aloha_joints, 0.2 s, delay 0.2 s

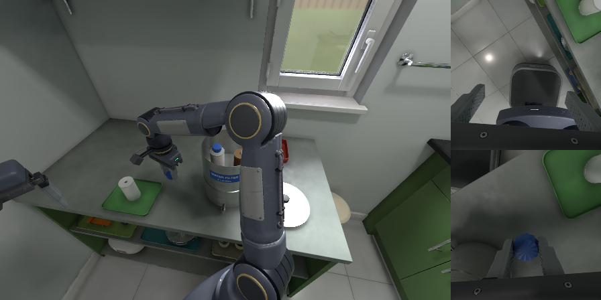R joints -8 25 3 89 -22 71 -87, 482 -197 151, 0 0 -100, 96 27 0, 32. L joints -27 18 2 75 -18 96 28, 429 122 312, 0 0 -100, 0 -100 0, 110. Torso joints 411. Base. Head -43 42. Camera 34 -57 652, 55 -50 -67, -68 -74 0
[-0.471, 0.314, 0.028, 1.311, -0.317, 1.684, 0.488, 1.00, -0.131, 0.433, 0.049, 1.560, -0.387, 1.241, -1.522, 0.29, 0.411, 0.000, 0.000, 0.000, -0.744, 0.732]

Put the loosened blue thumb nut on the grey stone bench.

[-0.470, 0.314, 0.028, 1.311, -0.317, 1.684, 0.488, 1.00, -0.120, 0.574, -0.016, 1.678, -0.417, 0.965, -1.289, 0.20, 0.411, 0.000, 0.000, 0.001, -0.743, 0.732]
